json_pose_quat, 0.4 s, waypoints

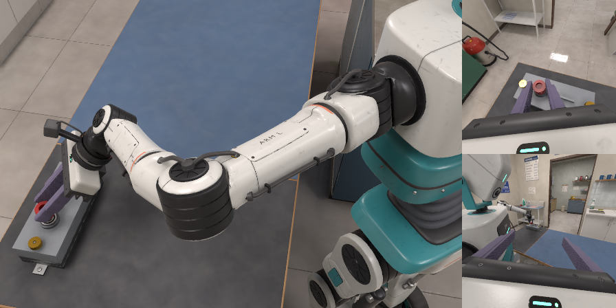R 275 -197 428, 16 97 -19, 97 -19 -16, 128. L 307 757 110, 14 68 -72, 98 -20 0, 34. Base. Camera -312 654 883, 57 -29 -77, -46 -89 0
{"right": {"position": [0.275, -0.197, 0.428], "rotation": [0.451, -0.627, -0.449, -0.448], "gripper": 0.128}, "left": {"position": [0.307, 0.757, 0.110], "rotation": [0.238, -0.718, -0.585, -0.292], "gripper": 0.034}, "base": [0.000, 0.000, 0.000]}

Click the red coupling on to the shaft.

{"left": {"position": [0.307, 0.759, 0.095], "rotation": [0.237, -0.722, -0.581, -0.293], "gripper": 0.024}}
